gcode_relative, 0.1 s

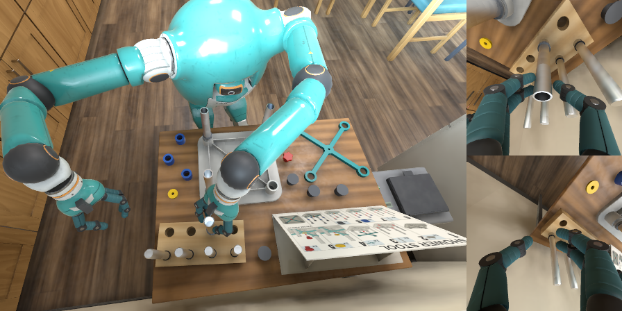R 460 -476 205, 30 11 -95, -35 94 0, 36, tips 0 -27 145, 12 27 147, -12 27 147. L 566 -244 202, 13 -35 -93, 94 34 1, 27, tips 0 23 145, 12 -22 147, -12 -22 147. Base. Camera 667 -246 787, -40 20 -89, 39 92 4

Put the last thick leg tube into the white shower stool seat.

T1 G91 G1 X0.0 Y0.0 Z0.0 A0.0 B0.0 C0.0 S36.7
T2 G91 G1 X0.3 Y0.1 Z-0.4 A0.0 B0.0 C0.0 S5.9
